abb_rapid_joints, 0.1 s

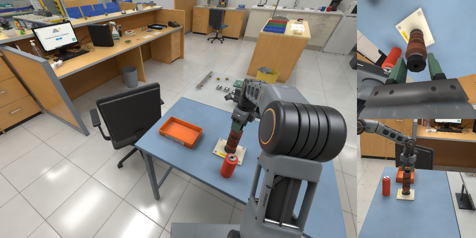R joints 12 23 91 0 66 126, 528 -98 201, -1 0 -100, 67 -74 -1, 49. Torso joints 479. Base. Camera 24 168 694, 74 1 -67, 2 -100 0
MoveAbsJ [11.9,23.4,91.1,0.2,65.9,126.1], vmax, fine, tool0;
g_MoveTo 49.0;
Set_torso [479.4];
Set_base [0.0,0.0,0.0];

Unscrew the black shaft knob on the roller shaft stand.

MoveAbsJ [11.9,23.4,91.0,0.3,66.0,145.5], vmax, fine, tool0;
g_MoveTo 9.0;
